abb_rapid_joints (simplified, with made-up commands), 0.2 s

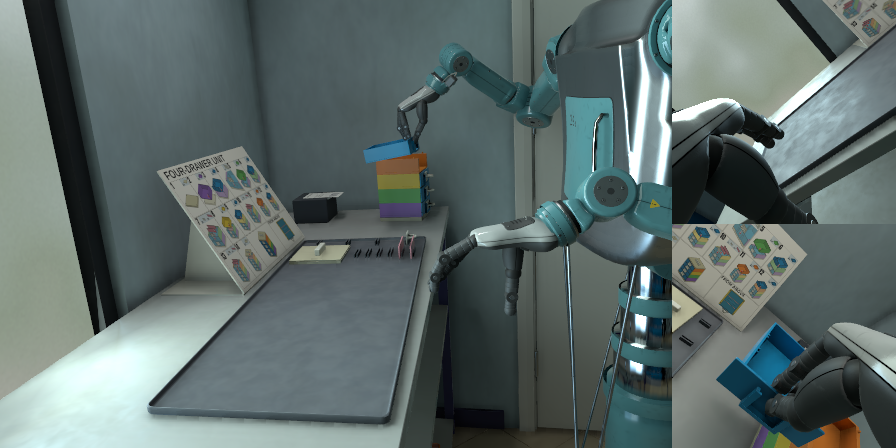R joints -8 63 36 132 55 -90 37, 396 -448 1046, 7 -2 -100, 96 -29 7, 0, tips 15 40 124, 21 51 126, 1 52 125. L joints -22 20 -5 141 -7 -51 24, 388 243 883, 42 0 -91, -91 0 -42, 96, tips 15 12 123, 21 -106 124, 4 -106 125. Torso joints 316. Base. Camera 532 989 1184, 6 -97 -23, -99 -3 -9
T_ROB_R: MoveAbsJ [-8.4,63.3,36.4,132.4,54.7,-89.5,37.4], v10, fine, tool0;
T_ROB_R: g_MoveTo 0.0;
T_ROB_R: Set_thumb [14.5,40.4,123.7];
T_ROB_R: Set_index [21.1,51.2,125.9];
T_ROB_R: Set_middle [1.2,51.6,124.9];
T_ROB_L: MoveAbsJ [-21.7,20.0,-4.9,140.8,-6.7,-50.6,24.1], v10, fine, tool0;
T_ROB_L: g_MoveTo 96.0;
T_ROB_L: Set_thumb [15.2,12.0,123.1];
T_ROB_L: Set_index [21.2,-105.7,124.2];
T_ROB_L: Set_middle [4.1,-106.2,125.3];
Set_torso [316.4];
Set_base [0.0,0.0,0.0];

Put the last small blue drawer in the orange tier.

T_ROB_R: MoveAbsJ [-14.8,54.5,50.8,133.8,53.7,-92.4,25.6], v300, fine, tool0;
T_ROB_R: Set_thumb [21.1,78.4,101.7];
T_ROB_R: Set_index [17.9,20.2,107.9];
T_ROB_R: Set_middle [5.4,38.7,117.0];
T_ROB_L: MoveAbsJ [-21.7,19.9,-4.9,140.9,-6.7,-50.7,24.1], v10, fine, tool0;
Set_base [0.0,0.2,0.0];
